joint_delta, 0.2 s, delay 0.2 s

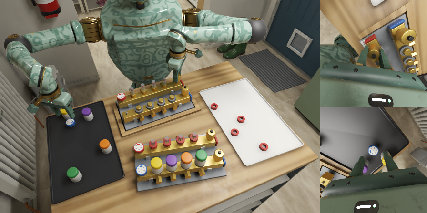R joints 121 66 -99 107 -120 116 23, 489 -349 83, 0 0 -100, -35 -94 0, 54. L joints 121 40 -88 137 143 -108 14, 347 132 97, 0 0 -100, 89 -46 0, 30. Torso joints 216. Base. Camera 1056 15 767, -63 3 -78, 10 99 -4

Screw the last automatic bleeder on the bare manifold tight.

R500500500500500500501500 L395491607501538380033470 B500500500
